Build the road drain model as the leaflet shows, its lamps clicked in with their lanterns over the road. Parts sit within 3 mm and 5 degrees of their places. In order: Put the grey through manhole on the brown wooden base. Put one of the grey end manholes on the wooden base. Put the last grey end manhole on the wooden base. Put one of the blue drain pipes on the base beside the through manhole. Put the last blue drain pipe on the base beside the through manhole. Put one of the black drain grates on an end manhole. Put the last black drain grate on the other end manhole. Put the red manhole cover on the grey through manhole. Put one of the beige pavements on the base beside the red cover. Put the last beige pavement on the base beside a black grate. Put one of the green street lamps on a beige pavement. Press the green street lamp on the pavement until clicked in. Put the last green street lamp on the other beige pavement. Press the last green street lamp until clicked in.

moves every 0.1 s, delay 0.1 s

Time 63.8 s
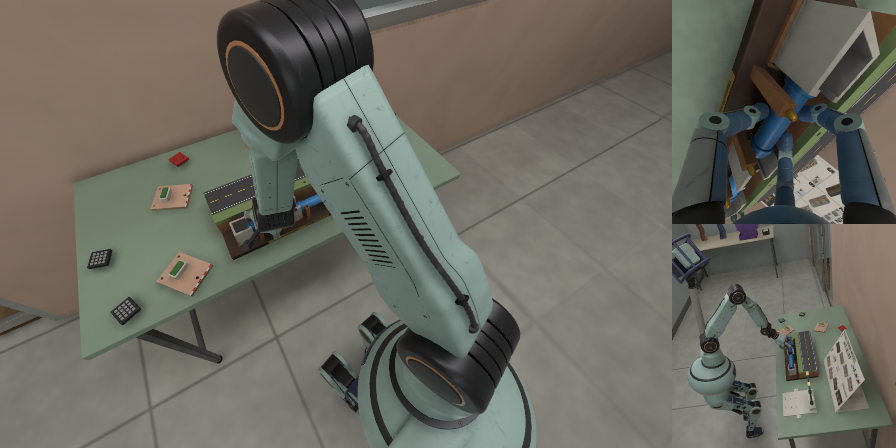C557 R445663364470581550460442570040t500471647i524514647m477515647e489530313

Ri502500500m498500500
hold
Ri499500500
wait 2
R504489493
R508478486
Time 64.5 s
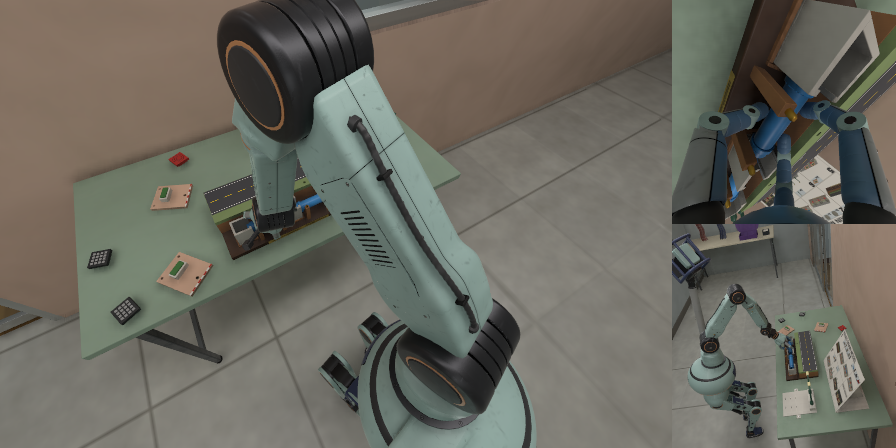C557 R445663364470581550460442570042t500471647i525514647m475515647e489530313

R506470480499502501500
R500467476497503502500
R484473473496504504500
R469481471495506506500t500494500i505503500m495503500
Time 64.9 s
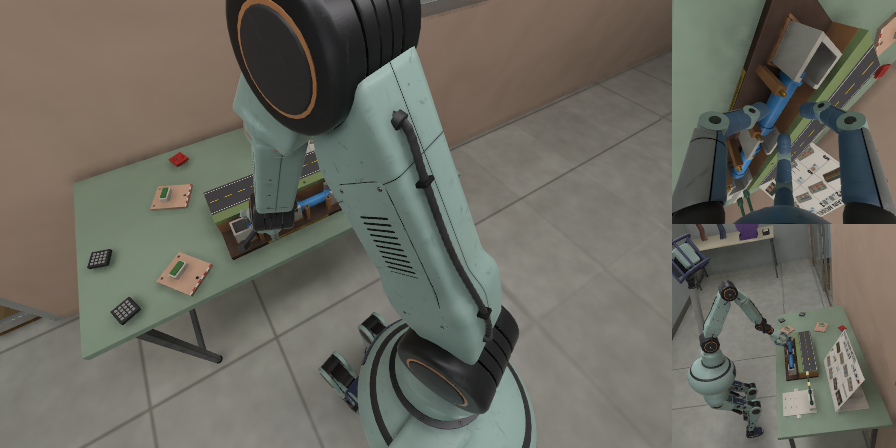C557 R446649355469582549463442573042t500471647i525514647m475515647e497519301

R461488470494507507500t500485500i513508500m487507500
R459492469494506507500i512507500
R459495470494506508500
R458496470494506508500
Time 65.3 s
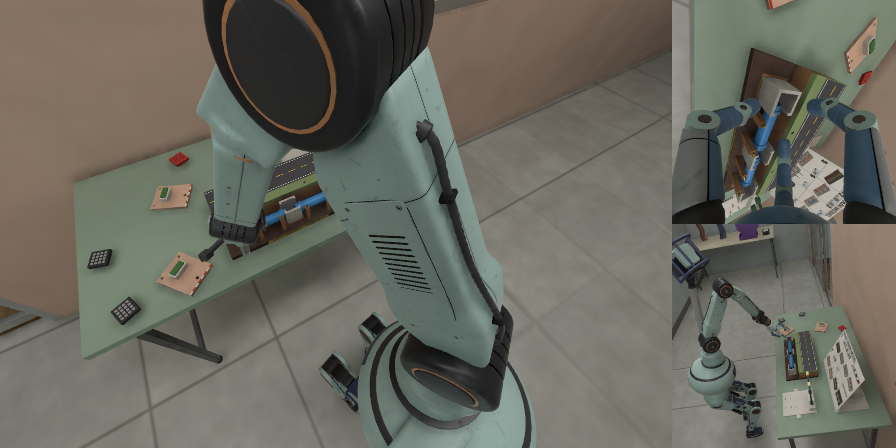C557 R432644343466582546475445580065t500459647i535520647m465520647e495518296

R458498471495506508500
R457499471495506508500
R458500471495506508500
R458501472496506509500
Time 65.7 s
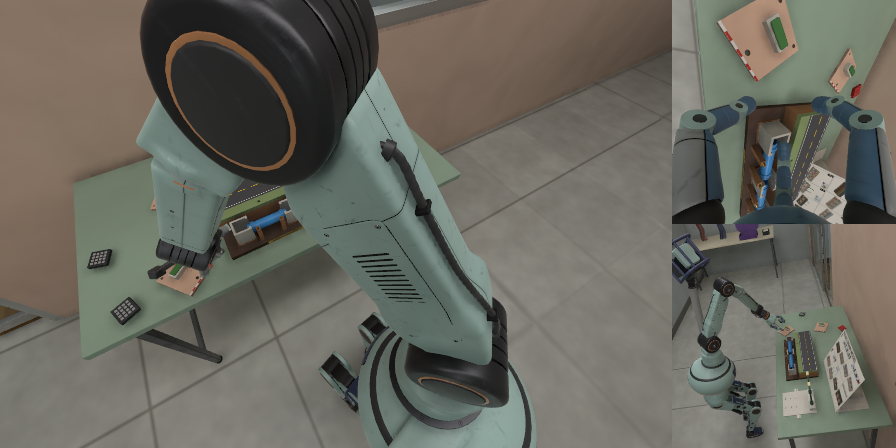C557 R411643327460581543491450586072t500456647i538522647m462522647e485522291

R457502472496506509500
R457503472496506509500
R457505472496506509500
R457506472497506509500
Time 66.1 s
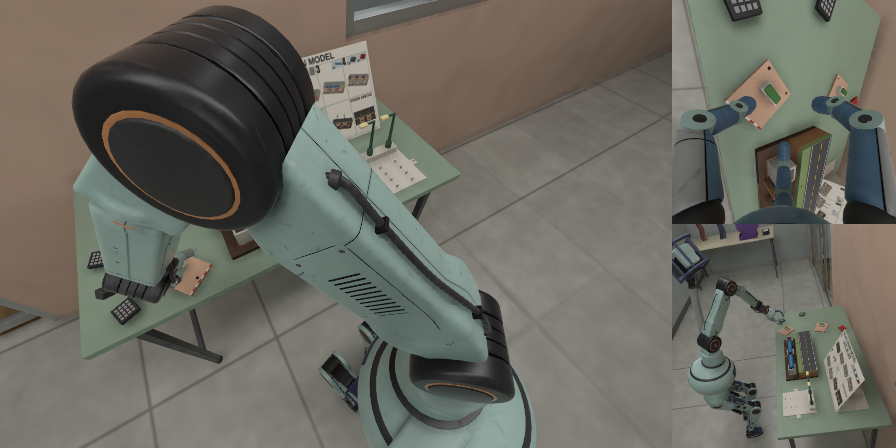C557 R392644315454578542506456589072t500456647i538522647m462522647e475529286

R457508473497506509500
R457511474497505509500
R461516478497505509500
R468520484498505508500
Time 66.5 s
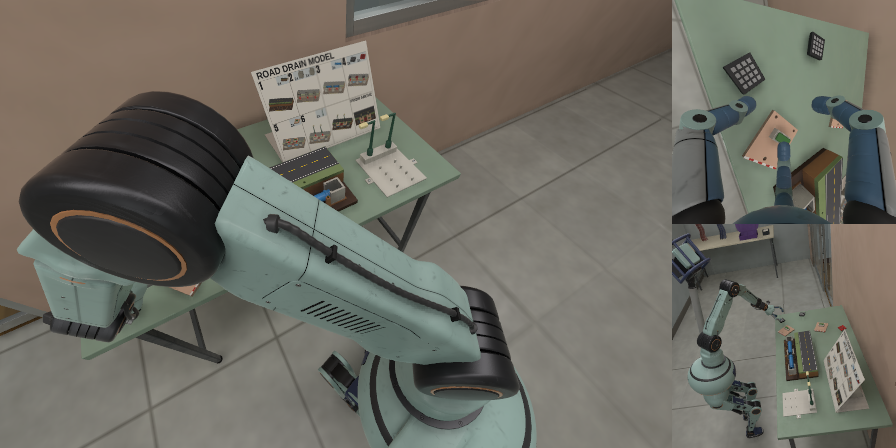C557 R375648304449575543518461590072t500456647i538522647m462522647e466537281

R478521492499503506500
R488520500
R495512502
hold
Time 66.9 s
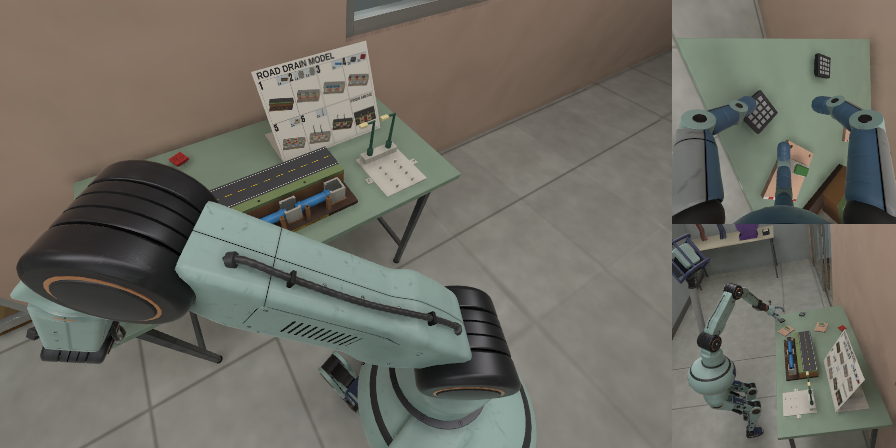C557 R365657300446572544526465590072t500456647i538522647m462522647e458548278

hold
hold
R499505501
R497510500500499500500
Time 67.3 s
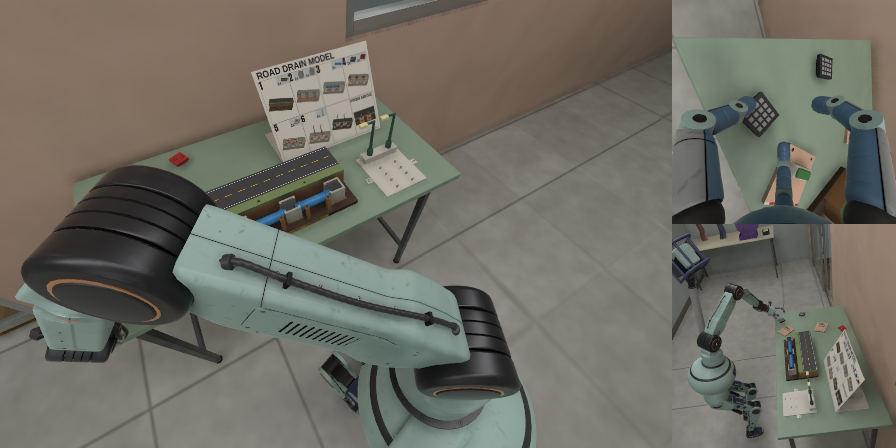C557 R365658300445572544526465590072t500456647i538522647m462522647e458548278

R495513499499498500500
R495514500499498501500
R495514502
R496513503500499500500
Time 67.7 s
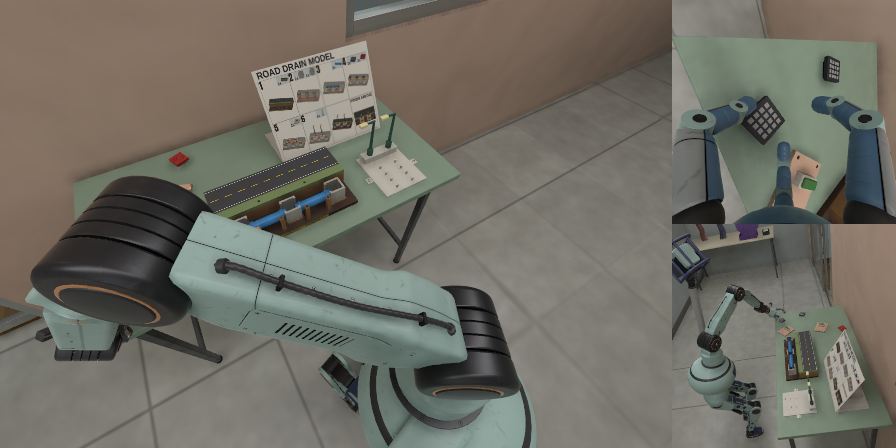C557 R363663300444572542524466591072t500456647i538522647m462522647e455552279

R496511503
R497509502
R498505501
hold
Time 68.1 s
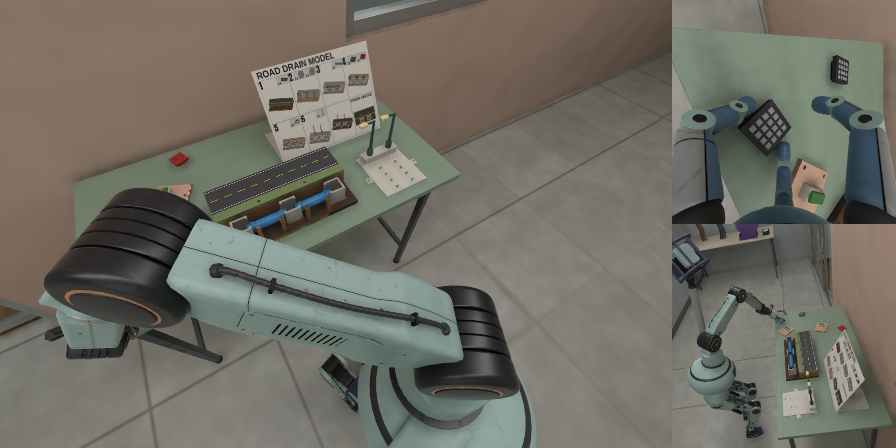C557 R361668301444572541523466591072t500456647i538522647m462522647e453556279

hold
Rt500506500i495497500m505497500
Rt500512500i490494500m511494500
Rt500512500i490494500
Rt500503499i497498499m503498499
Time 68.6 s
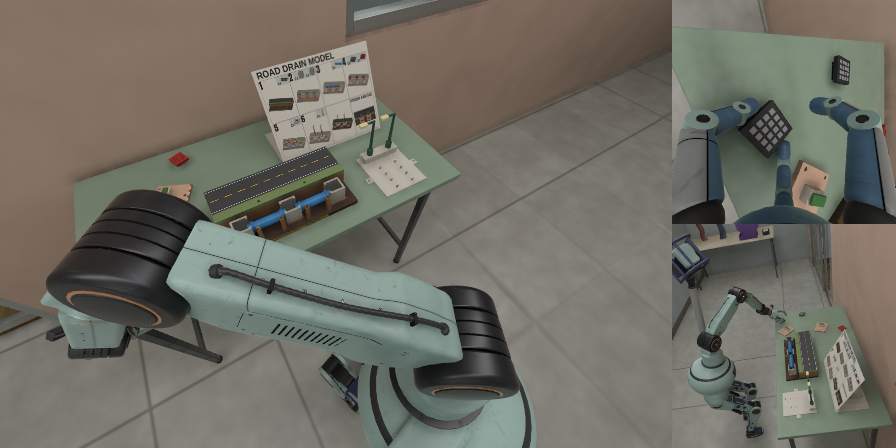C557 R361668301444572541523466591061t500462647i534520647m466519647e453557279

Rt500505498i495497498m507495497
Rt500509496i491495496m512491495
Rt500511497i489494497m513490496
Rt500512497i491495497m512488496
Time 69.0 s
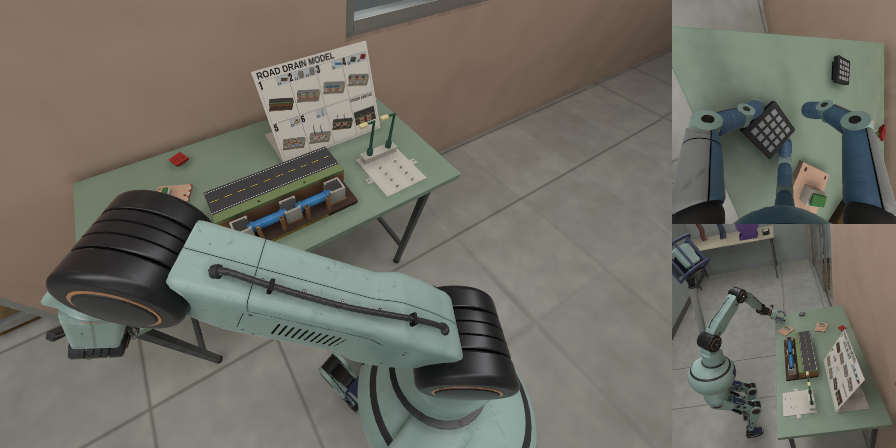C557 R361668301444572541523466591048t500466646i523513644m471520646e453557279

hold
Rm510486496
hold
R501498501
